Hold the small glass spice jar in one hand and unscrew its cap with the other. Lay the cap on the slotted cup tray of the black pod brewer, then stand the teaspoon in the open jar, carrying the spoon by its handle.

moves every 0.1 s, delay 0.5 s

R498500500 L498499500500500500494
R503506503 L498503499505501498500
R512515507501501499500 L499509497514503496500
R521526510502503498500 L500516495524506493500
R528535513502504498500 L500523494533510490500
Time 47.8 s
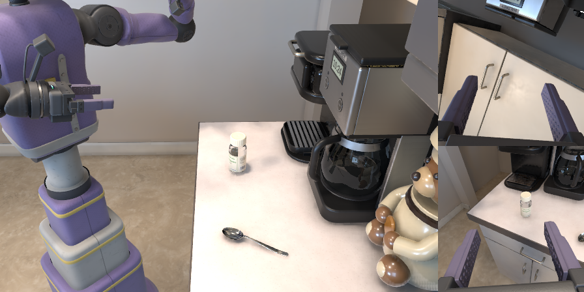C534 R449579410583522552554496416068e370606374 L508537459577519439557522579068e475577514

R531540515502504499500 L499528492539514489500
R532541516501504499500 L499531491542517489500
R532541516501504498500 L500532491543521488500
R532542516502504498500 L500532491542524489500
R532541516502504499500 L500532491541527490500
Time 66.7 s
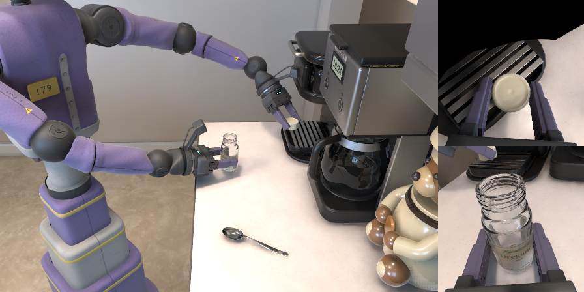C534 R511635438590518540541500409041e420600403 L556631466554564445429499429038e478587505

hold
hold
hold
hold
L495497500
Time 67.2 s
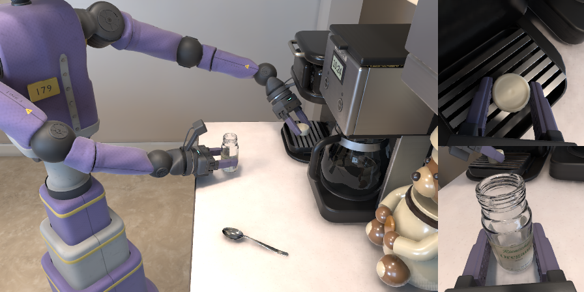C534 R511635438590518540541500409041e420600403 L561634466555564446430500428038e480590498

L494497500
hold
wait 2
L497498500500500500518
hold
hold
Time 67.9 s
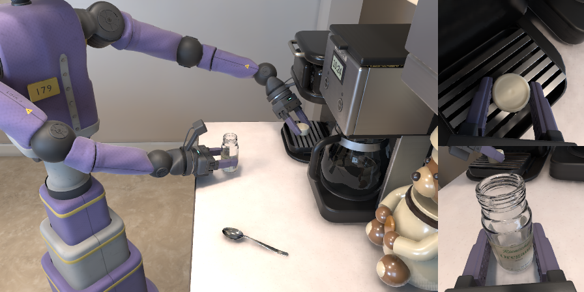C534 R511635438590518540541500409041e420600403 L561634466555564447430500428038e479589499

hold
L492495505
L483489514
L476484517502502498500
L473483509506508495500
L475485495510515493500
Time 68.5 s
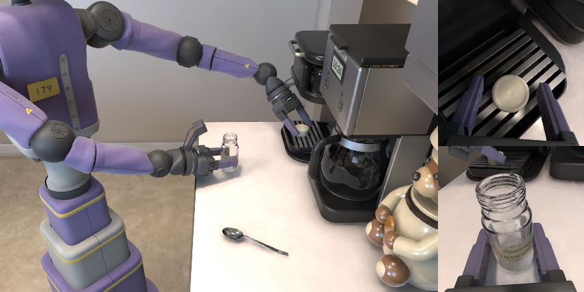C534 R511635438590518540541500409041e420600403 L561634466555564446430500428056e480589499

L479487481514520491500
L483489474516522489500
L485490473516523489500
L485490473516524489500
L484491473516524489500
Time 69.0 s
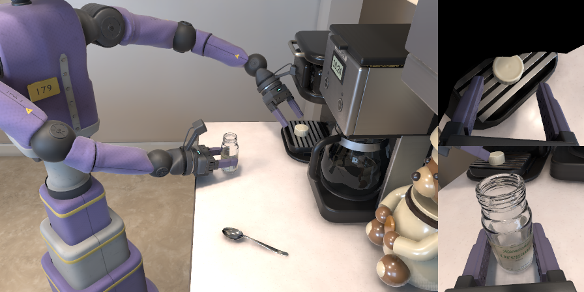C534 R511635438590518540541500409041e420600403 L552628471553565446425507434056e475578514

L485491473516523489500
L485490473516523489500
L485490473515523489500
L485491473515523489500
L486491472516523489500
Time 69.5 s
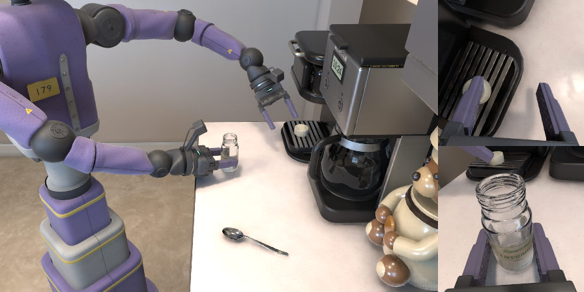C534 R511635438590518540541500409041e420600403 L544623457544572446410538478056e477576512

L486491473516523489500
L486491473516523489500
L486492473516523489500
L485493472516523489500
L485495470516523489500
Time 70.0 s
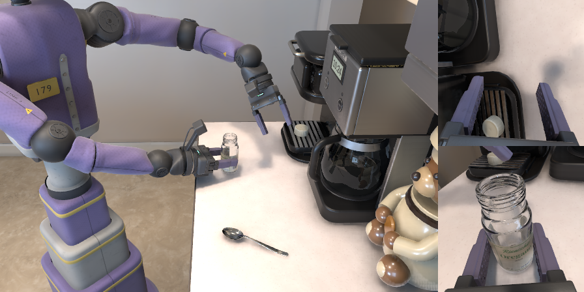C534 R511635438590518540541500409041e420600403 L537619442537580452422555531056e481582503

L484498467516523489468
L483502464516523489500
L481507460515523489500
L480512456515523489500
L479517453515523489500
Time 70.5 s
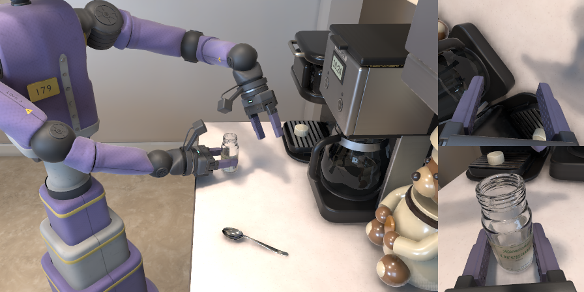C534 R511635438590518540541500409041e420600403 L531615426535586462458550575056e485585489

L478520452515522489500
L479520455513519490500
L482518461511516492500
L485514470508513494500
L489510480505509496500
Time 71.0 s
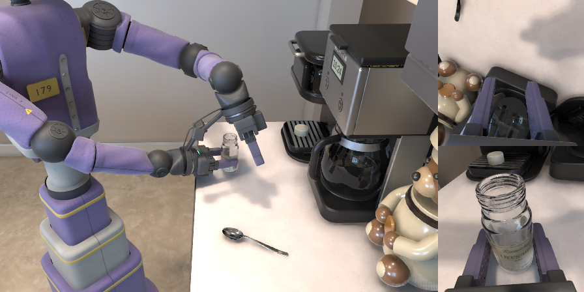C534 R511635438590518540541500409041e420600403 L522619404539588473506527596024e485587467

L493506490503505498500
L496502496501502499500
hold
hold
hold
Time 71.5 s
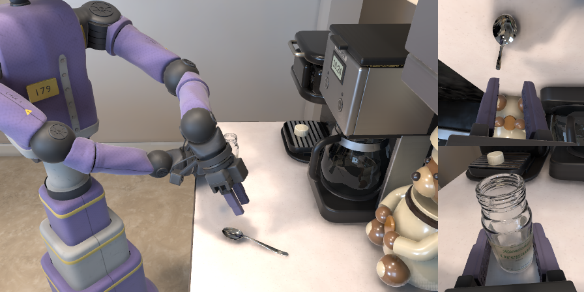C534 R511635438590518540541500409041e420600404 L513629382545587479539502592024e478587446

hold
L499499502
L499500502
hold
hold
L498499501
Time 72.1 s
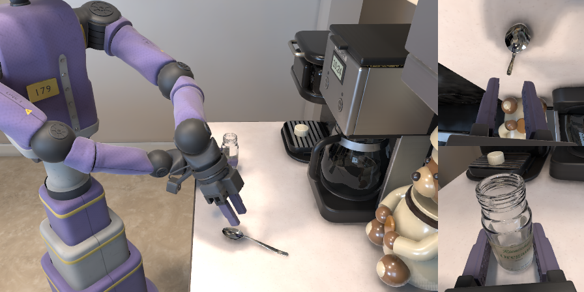C534 R511635438590518540541500409041e420600404 L513630380546587479541500591024e477587445

hold
L500503501
L504513499
L507520498
L507519498
L505515498
L503512499
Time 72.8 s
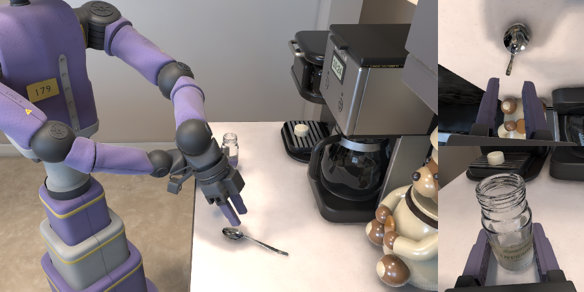C534 R511635438590518540541500409041e420600404 L513631380545587479541500591024e477587445

L501508500
hold
hold
L497498503500500500476
hold
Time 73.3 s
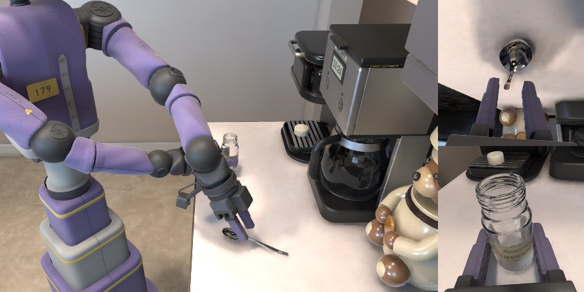C534 R511635438590518540541500409041e420600404 L518641378545587480541500591024e471587438

hold
hold
hold
hold
hold
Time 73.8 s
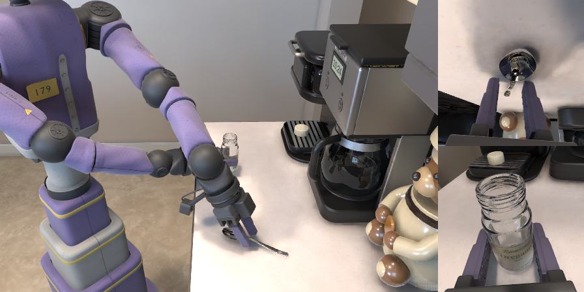C534 R511635438590518540541500409041e420600404 L518642378545587479541500591019e469587435

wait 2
L496483504
L496468506499498502500
L495463515496491510500
L493464522494484517500
L491465526493481521500
L491467527492479523500
